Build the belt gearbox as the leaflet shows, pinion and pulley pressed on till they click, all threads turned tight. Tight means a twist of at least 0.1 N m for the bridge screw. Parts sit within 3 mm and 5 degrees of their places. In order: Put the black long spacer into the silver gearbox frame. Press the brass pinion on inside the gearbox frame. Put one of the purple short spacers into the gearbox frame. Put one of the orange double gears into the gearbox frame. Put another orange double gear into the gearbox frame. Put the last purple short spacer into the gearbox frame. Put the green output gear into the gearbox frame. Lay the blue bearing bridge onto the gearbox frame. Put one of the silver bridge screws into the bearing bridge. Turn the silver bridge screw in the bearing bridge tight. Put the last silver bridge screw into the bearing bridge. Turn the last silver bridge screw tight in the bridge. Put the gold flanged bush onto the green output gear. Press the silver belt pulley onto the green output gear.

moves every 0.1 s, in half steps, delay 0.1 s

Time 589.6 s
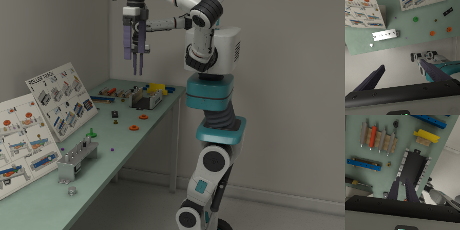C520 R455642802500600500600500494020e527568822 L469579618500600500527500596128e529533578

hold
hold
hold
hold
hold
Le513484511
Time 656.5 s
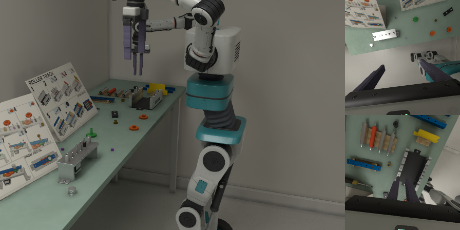C520 R455642802500600500600500494020e527568822 L469579618500600500527500596128e530532579

hold
hold
hold
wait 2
Le495506496
hold
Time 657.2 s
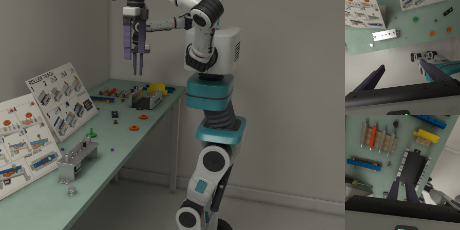C520 R455642802500600500600500494020e527568822 L469579618500600500527500596128e529533579

hold
hold
hold
Le493506495
hold
hold
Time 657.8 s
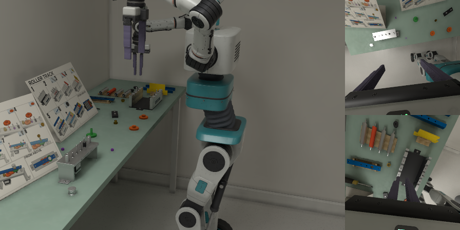C520 R455642802500600500600500494020e528568822 L468578618500600500527500596128e528534578

hold
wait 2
Le516482515
Le527468525
Le522474521
hold
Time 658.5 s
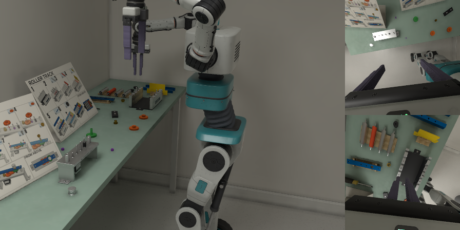C520 R455642802500600500600500494020e527568822 L468579618500600500527500596128e531531580

hold
hold
hold
Le494508493
hold
